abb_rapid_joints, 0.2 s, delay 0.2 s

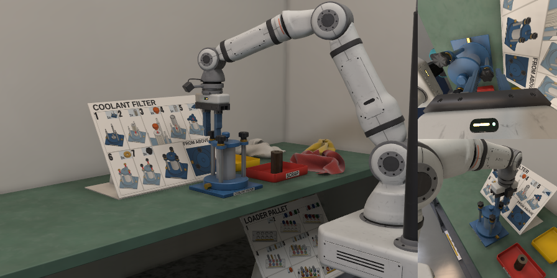R joints -20 20 91 0 69 113, 559 186 166, 0 1 -100, 100 -5 0, 38. Torso joints 415. Camera -603 1277 401, 72 -67 -16, -68 -73 -1
MoveAbsJ [-20.3,20.0,91.1,0.4,68.7,113.3], vmax, fine, tool0;
g_MoveTo 38.1;
Set_torso [414.8];

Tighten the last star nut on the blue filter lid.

MoveAbsJ [-20.3,19.6,89.7,0.5,70.6,113.7], vmax, fine, tool0;
